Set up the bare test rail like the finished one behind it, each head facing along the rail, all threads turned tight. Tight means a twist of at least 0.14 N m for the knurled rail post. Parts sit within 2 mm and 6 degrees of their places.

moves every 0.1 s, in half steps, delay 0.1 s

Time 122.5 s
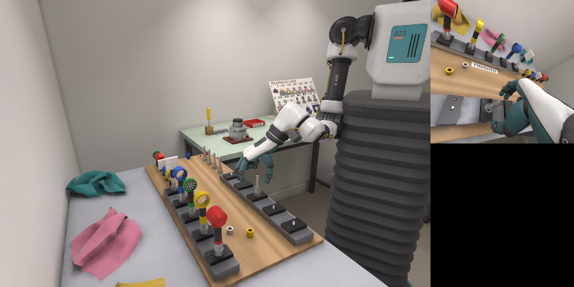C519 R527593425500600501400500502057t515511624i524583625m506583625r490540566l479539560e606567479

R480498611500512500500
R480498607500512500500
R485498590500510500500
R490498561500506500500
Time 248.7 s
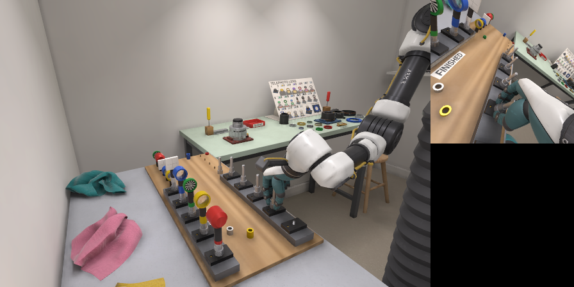C519 R537600401500600501470500596014t517530624i524558625m506559625r490543556l478542551e614557418

R504494499500384500500t499495500i500504500m500505500
R504494499501380502500t499496500i499503500
R501496497499380503500t499499500
R501496497499380503500t500501500
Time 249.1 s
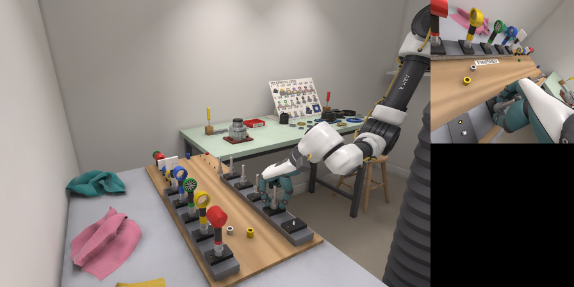C519 R538599401501600501410500543024t516525624i524563626m506565625r490543556l478542551e624564434

R501494497498380501500t500502500
R501494497498382501500i500501499m500501500
R501494497498386501500i500502499r500499501l500500501
R503494497498390501500i500502500
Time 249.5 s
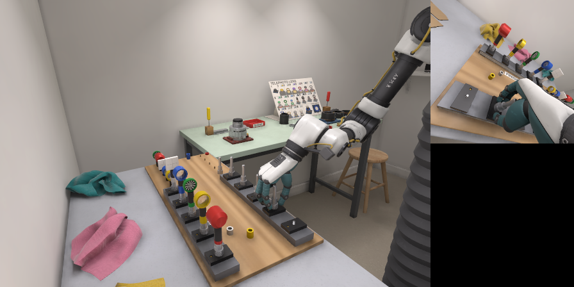C519 R538600401501600501403501474023t516526624i523564626m506565625r490543556l478542551e623562457

R503494497498396501500r500500501
R501494497498400501500t499500500i500502500m500501500r500500503l501498503
R501494497498404501500r500499504l501497505
R501492496498408501500r500499503l500499504
